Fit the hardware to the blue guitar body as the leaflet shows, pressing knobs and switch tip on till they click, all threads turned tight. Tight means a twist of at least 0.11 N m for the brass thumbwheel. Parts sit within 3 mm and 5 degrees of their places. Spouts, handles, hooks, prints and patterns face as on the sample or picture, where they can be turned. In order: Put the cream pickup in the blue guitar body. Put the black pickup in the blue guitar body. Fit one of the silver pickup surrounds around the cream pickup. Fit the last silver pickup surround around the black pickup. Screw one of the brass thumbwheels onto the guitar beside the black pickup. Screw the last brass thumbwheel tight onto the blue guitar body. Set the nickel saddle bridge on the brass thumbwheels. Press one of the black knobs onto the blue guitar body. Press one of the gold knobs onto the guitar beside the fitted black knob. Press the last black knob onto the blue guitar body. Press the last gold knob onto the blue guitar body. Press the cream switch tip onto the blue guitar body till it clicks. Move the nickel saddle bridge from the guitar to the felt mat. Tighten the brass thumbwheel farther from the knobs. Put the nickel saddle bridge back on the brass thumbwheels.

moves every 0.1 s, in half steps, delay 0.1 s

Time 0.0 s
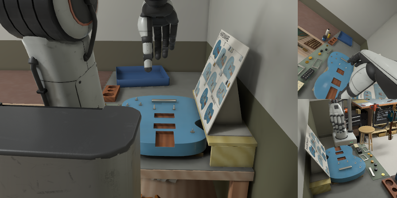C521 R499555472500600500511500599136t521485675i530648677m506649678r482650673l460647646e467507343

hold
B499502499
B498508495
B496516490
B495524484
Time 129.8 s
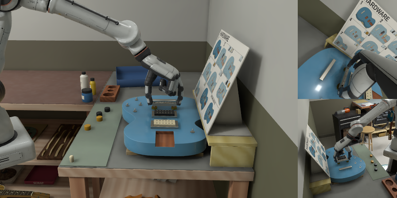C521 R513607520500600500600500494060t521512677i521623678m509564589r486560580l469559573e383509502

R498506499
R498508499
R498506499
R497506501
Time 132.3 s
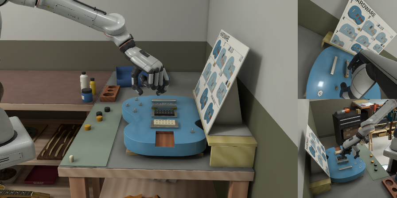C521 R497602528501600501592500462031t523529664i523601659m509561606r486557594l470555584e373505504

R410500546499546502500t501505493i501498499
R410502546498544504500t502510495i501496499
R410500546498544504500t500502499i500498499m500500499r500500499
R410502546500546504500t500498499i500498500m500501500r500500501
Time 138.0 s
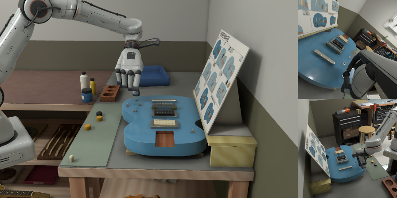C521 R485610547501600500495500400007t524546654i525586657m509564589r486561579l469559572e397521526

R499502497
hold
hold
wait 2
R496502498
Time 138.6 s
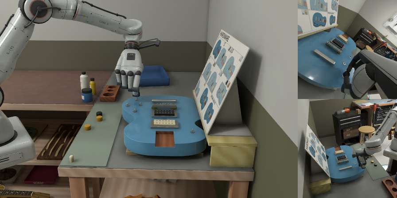C521 R485611546501600500494500400007t524546654i525586657m509564589r486561579l469559572e397521526

R495504496
R495506496
R497504497
R499504497500498500500
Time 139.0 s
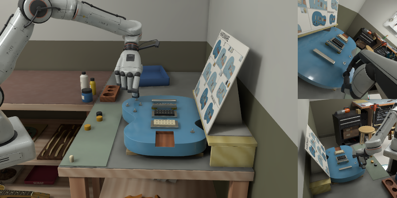C521 R484612546501600500494500400007t524546654i525586657m509564589r486561579l469559572e396520526

R499504497
R499506497
R498506499
R498508499
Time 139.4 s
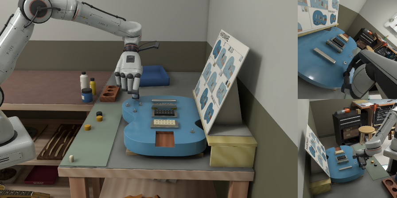C521 R484613546501600500495500400007t524546654i525586657m509564589r486561579l469559572e397520526

R498508499
R498508499
R498506499
hold
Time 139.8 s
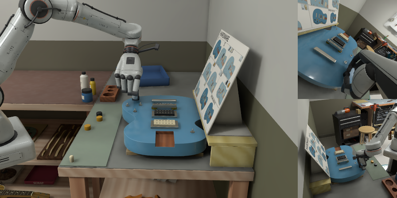C521 R484615546501600500495500400007t524546654i526586656m509564589r486561579l469559572e397521526

R498498499
hold
hold
R499500497
hold
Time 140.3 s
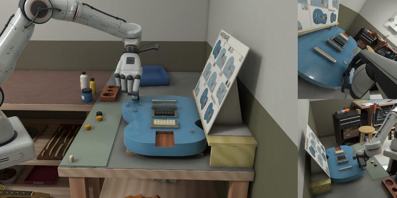C521 R484615546501600500495500400007t524546654i526586656m509564589r486561579l469559572e397521526

hold
R498504499t503512495i502488494
R496508498t503520491i503481490m500500501r500500501l500500501
R496512498t504522490i504479489r499500500
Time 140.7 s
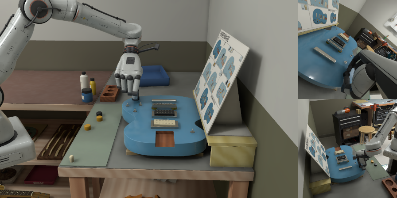C521 R484615546501600500495500400007t525546654i525586656m509564589r486561579l469559572e397521526

R496514498t503523490
R494516498m500500499l501500500
R497520497r500500499
Rt501522490i502478488l501500499
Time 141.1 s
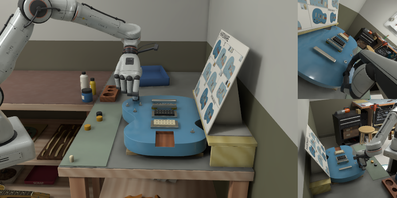C521 R484615546502600500495500400007t526546653i528586656m509564589r485561580l469559573e397520526

hold
hold
R499512497
R501506498
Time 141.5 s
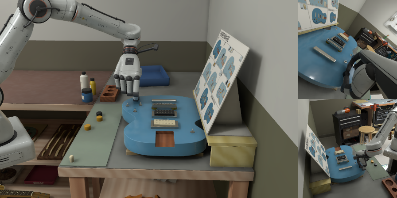C521 R484615546502600500495500400007t526546653i529586656m509564589r486561579l469559572e396520526

R503500499
R503494499
hold
R501494498
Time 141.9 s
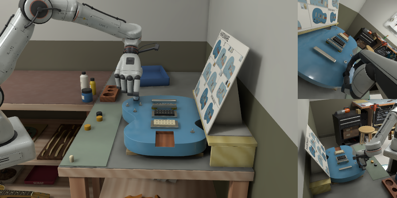C521 R484615546501600500495500400007t524547654i529585656m509564589r486561579l469559572e397521526

hold
hold
R501496498t503517492i500482490
R501498498t501506498i499494498
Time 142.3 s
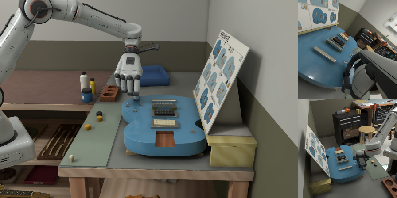C521 R484615546501600500495500400007t523547654i529585657m509564589r486561579l469559572e397521526

Rt501499500i501500500
Rt501498500i501501500
R498500499t501498500i501502500
Rt500498500i500502500
Rt500498500i500503500
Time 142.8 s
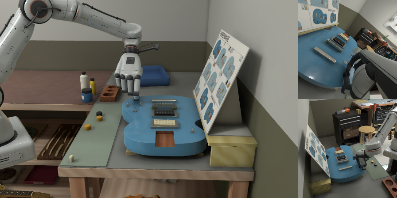C521 R484615546501600500495500400011t523544654i529588657m509564589r486561579l469559572e397521526

R498496499
R498486499m500499503r500499502l500499502
R497474497500502500500t501499500i498502499m500499508r500498506l501498505
R484468491500510500500t501498500i497503499m500499508r500498505l500498504
R468470484500520500500i497503500m500500509r500498509l501498507
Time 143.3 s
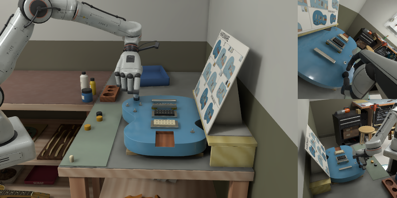C521 R484612546501600500494500400013t523542654i528590657m509563592r486560582l469558574e396520526

R440480472500530500500i498501500m500500508l501499505
R415492459500536500500m500499507r500499507l501500504
R403498452499540502500i499500500r500500503l501500502
R401500451499542502500m500500502r500500503l500500502
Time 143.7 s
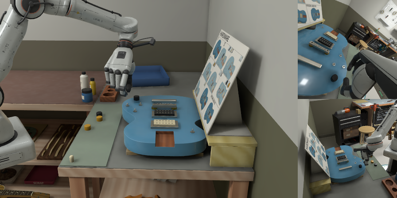C521 R472608540502600500475501403016t524540654i525593656m509562604r486557591l469556581e390515521

R402502454499542502500l500500502
R406508455498540504500l500500502
R432530466500538504500
R464550482500530504500l501499501
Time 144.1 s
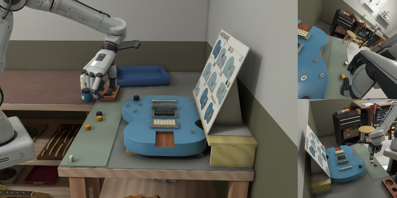C521 R452609531503600500447502415016t524540654i524593656m509562605r486557594l469556584e380509513

R485550494498522504500
R494536498499514502500
R499522497499508502500
R499512497
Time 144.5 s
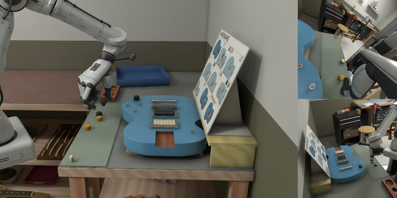C521 R447619528502600499433501426016t524540654i524593656m509562605r486557594l470555585e382510513

R499506497
R498502499
R498500499
hold
